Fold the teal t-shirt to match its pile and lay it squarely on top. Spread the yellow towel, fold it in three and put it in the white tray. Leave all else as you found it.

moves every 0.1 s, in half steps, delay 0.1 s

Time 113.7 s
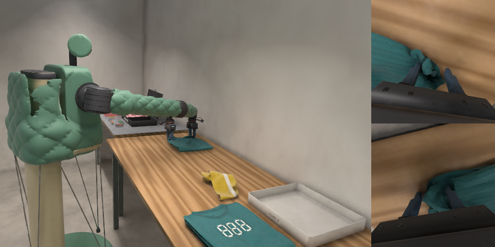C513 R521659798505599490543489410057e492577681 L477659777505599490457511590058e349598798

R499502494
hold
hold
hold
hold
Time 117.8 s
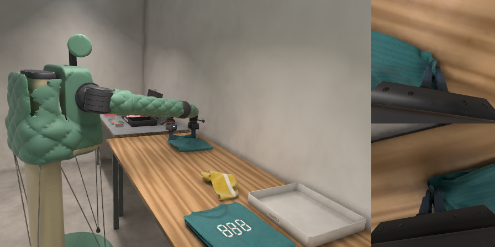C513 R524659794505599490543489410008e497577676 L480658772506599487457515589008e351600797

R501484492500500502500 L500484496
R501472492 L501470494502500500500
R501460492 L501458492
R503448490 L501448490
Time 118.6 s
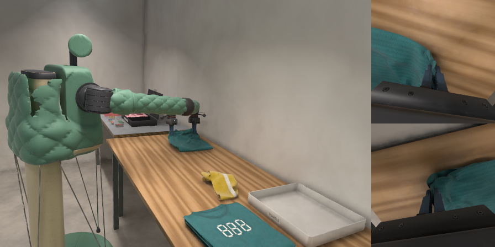C513 R525646792504600491543490410007e502570671 L480646770506599488457513589007e353594798

R506446485502500502500 L506446483502500502500e530476496
R506446481 L506446481502500502500e530474496
R508448479 L506450479504500502500
R508452481502500500500 L508452479504500502500
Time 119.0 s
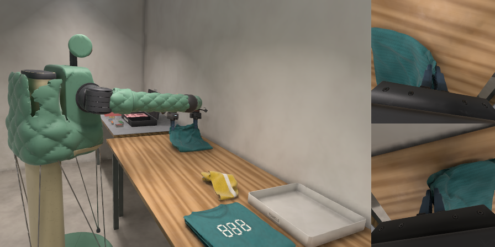C513 R526634788503600493543492410007e506564666 L482634767505599491457510590007e356588799

R510458483 L506458481
R506466485502500502500 L504466485502500502500
R503476488 L503476490
R501486492 L501486492
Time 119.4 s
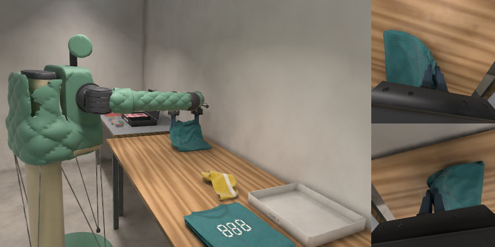C513 R528626785503600494543493410007e509560662 L484625763504600493457508590007e360584798

hold
hold
hold
hold
hold
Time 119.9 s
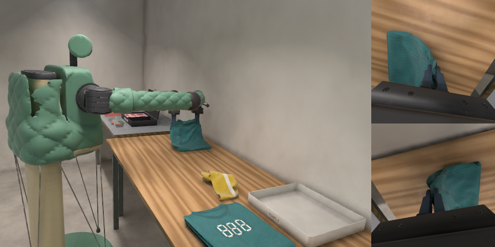C513 R529625784502600494543494410007e510560661 L484624762503600493457507590007e361583798

R498498498
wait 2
R498496498
hold
R498494496 L500496498
R501486492 L501488492
R504478485 L504478485502500502500
R508466479502500500500 L509466477
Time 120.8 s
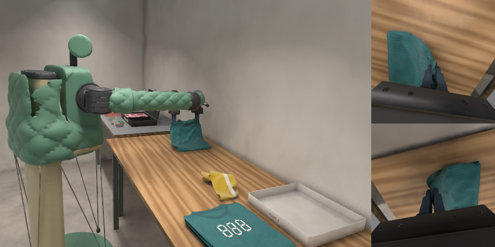C513 R529624784502600494543493410007e510559660 L484623762503600493457507590007e361583798

R511456472e505488493 L512458470502500502500e525496487
R514446466502500502500e508482487 L514450466504500502500e540476485
R514444466504500502500e508484485 L516446464e544468485
R516444464504500502500 L514442464502500502500
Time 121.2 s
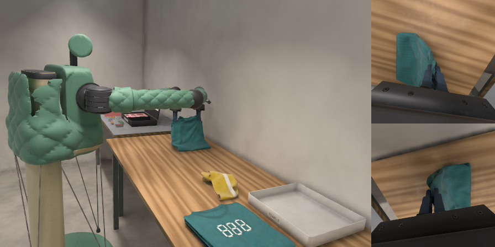C513 R531617779502600495543494410007e514555654 L486617757502600495457506590007e366579796

R514442464 L514446464502500502500
R516440464502500502500 L514444464504500502500
R512444466502500502500 L512444466e538466483
R514444464502500502500 L512444466502500502500e537442485
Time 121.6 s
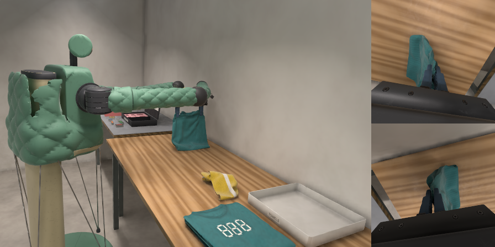C513 R535604771501600498543497410007e518550645 L490604749501600498457502590007e374572793

R512442464 L512442468502500502500e533436486
R514440464502500500500 L512442466
R512442464502502502500e504484485 L510444465502502500500
R510444465e503482488 L508446467e528446482
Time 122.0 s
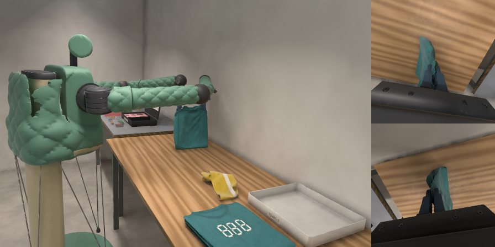C513 R539592763501600499543499410007e521545637 L494592741500600500457500590007e380559791

R506444463500504500500e503482488 L506444465500504500500e522438483
R503444461 L500442468500504500500e522460483
R503440461500504500500 L498442468500504500500e526476481
R501444460500508500500 L496444470500506500500e518466484
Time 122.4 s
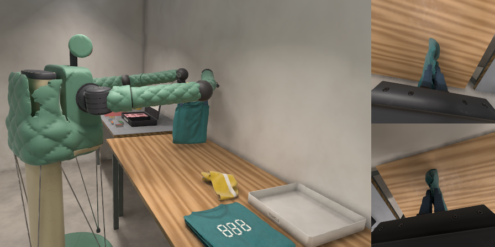C513 R541580755500600500541500409007e523539629 L496580734500600501459499591007e384547788

R499444458500510500500 L493444477500510500500e508442487
R497444458500512500500 L486444482500514500500e501448492
R491450459500516500500 L480448486500516500500
R485462463500522500500 L476462501498522500500
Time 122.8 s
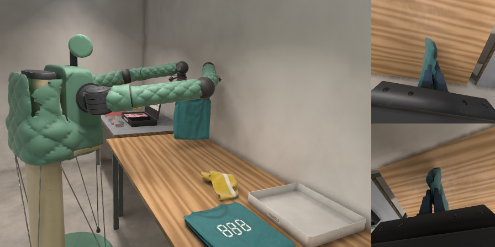C513 R542569746500600500535500406007e524534621 L495569728500600501466499594007e385536786

R482472470498528500500 L471474514498526500500
R481482474498528500500 L470482522500528500500e481486510
R481486474500528500500 L473486523500530500500e477468509
R481486474500528500500 L477486523500528500500e481482508
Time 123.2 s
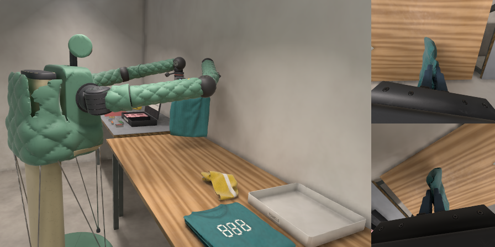C513 R539563739500600500516500401007e525532615 L490563730500600500484500599007e380532789

R483488474500530500500 L479488523500528500500e489504507
R481490476500530500500 L481490526500530502500e493512507
R479492476500528500500 L483492528500530502500e489514509
R477490479500528500500 L485492526500528500500
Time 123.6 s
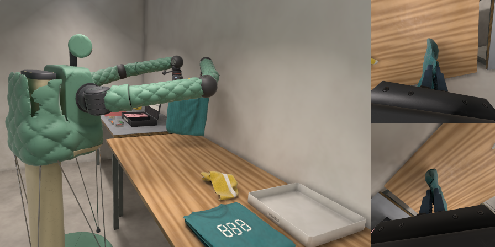C513 R535561733500600500494500400007e526532609 L486561736499600500506500600007e375529791

R477492479500526500500 L485494524500526500500
R484494488500516500500 L490496515500516500500
L495496505500506500500
hold
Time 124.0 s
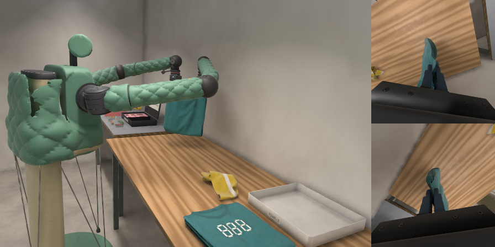C513 R532560729501600500477501403007e527531605 L484561741499600500523500597007e371530793

hold
hold
R496496498500502500500
hold
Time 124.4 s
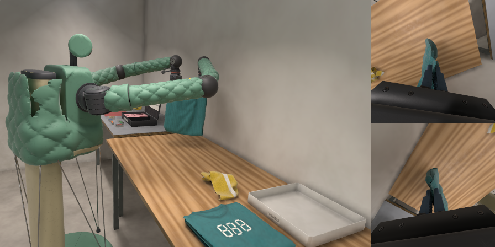C513 R532561729500600500477500403007e527532605 L484561741499600500524500597007e372530793

L492496501
hold
hold
hold
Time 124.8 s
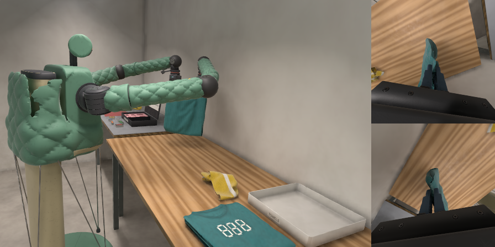C513 R532561729500600500476500403007e527532605 L483561741499600500524500597007e371530794

hold
R487494492500512500500 L493496511500512500500
R478494483500524500500 L491494523500526500500
R473494479500530500500e500496498 L489494529500530498500
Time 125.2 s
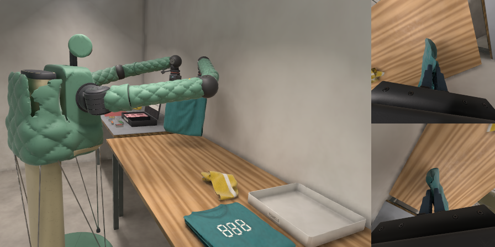C513 R531561728500600500473500404007e527532604 L483561742499600500527500596007e371530794

R472496481500530500500 L489496529500530498500
R470496486500530500500 L491498527500530500500
R470496488500528500500 L495498527500528500500
R468496486498528500500 L497498529500528500500e504506500
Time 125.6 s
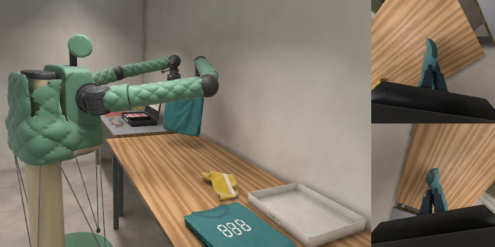C513 R526560724500600500452500412007e527530600 L481560748500600500548500588007e368532796

R468496488498530500500 L497496529500528500500e502502500
R466496488500530500500 L497494529500530500500e500488498
R465496490500528500500 L497496529500530500500e500478496
R465496490500528500500 L499496528500530500500e503486496
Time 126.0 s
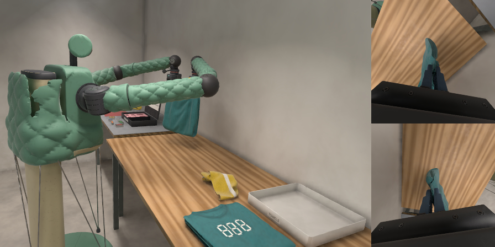C513 R520560722500600500434500425007e527530597 L482561754500600500566500575007e365531797

R467496492500530500500 L503496526500528500500
R465498494500530500500 L505496524500528500500
R467498496500528500500 L507496521502530500500
R465496494500528500500 L509498523502530498500
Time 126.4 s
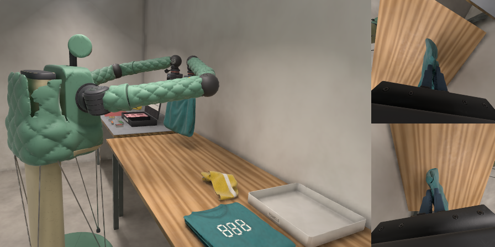C513 R513560720500600500419500441007e527529596 L483560760499600500580501559007e364529797

R465494494500530500500e499494508 L510498519500528498500
R465494496500530500500 L510496517500528500500
R468494498500528500500 L512496517500528500500
R466498498500528500500 L514498516500530500500
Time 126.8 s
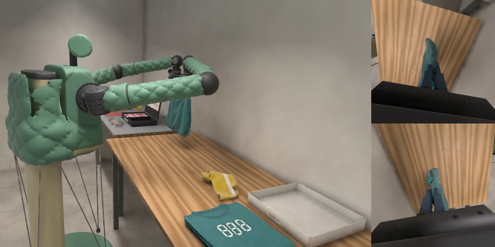C513 R506560719501600500408501460007e527527596 L486560765500600500592500540007e366530796

R466498500500528500500 L514496514500530500500
R466496502500530500500 L514496512502530500500
R466496502500530500500 L515496510502528500500e527504487
R466496502500528502500 L515496508500528498500e529504486
